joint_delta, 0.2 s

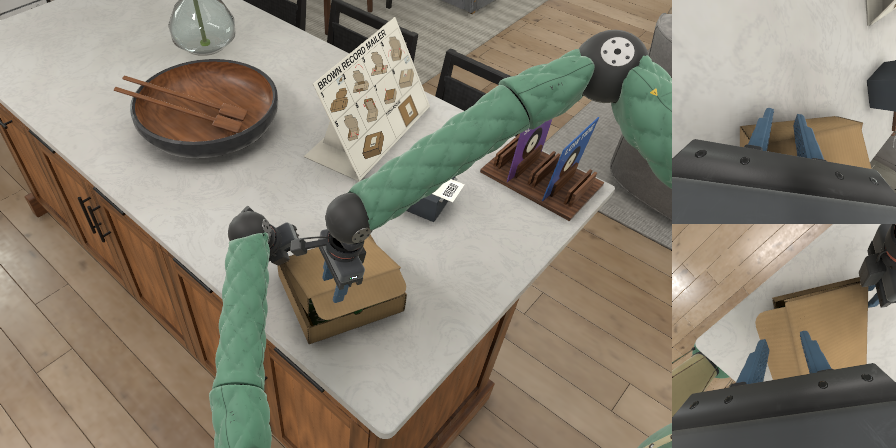R joints 113 6 -118 95 106 -58 4, 737 202 1094, 12 9 -99, 97 -22 10, 45. L joints 60 35 -57 78 85 -72 14, 953 170 966, 15 -55 -82, -34 -81 48, 30. Torso joints 760. Base. Camera 141 614 2049, 56 -39 -73, -58 -82 0

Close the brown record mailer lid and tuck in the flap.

R490489479505456521534500 L500497500499499500501500 B500500500
